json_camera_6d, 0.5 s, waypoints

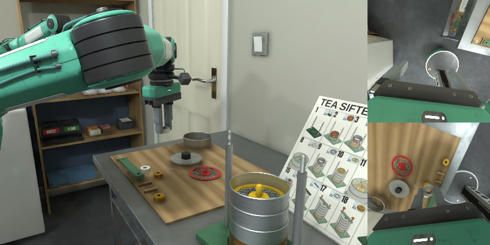R -56 14 865, 3 96 27, -58 23 -78, 29. L -472 -177 1243, 2 97 26, 51 22 -83, 110. Base. Camera 419, -2 -97 -26
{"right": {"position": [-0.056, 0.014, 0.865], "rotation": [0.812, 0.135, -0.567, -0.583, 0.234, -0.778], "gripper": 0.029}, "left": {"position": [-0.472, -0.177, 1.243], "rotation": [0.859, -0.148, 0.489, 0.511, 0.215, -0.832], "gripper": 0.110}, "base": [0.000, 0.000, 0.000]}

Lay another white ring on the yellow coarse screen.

{"right": {"position": [0.042, -0.020, 0.694], "rotation": [0.512, 0.212, -0.832, -0.859, 0.156, -0.488], "gripper": 0.000}, "left": {"position": [-0.472, -0.177, 1.242], "rotation": [0.859, -0.148, 0.489, 0.511, 0.215, -0.832], "gripper": 0.110}, "base": [0.000, 0.000, 0.000]}
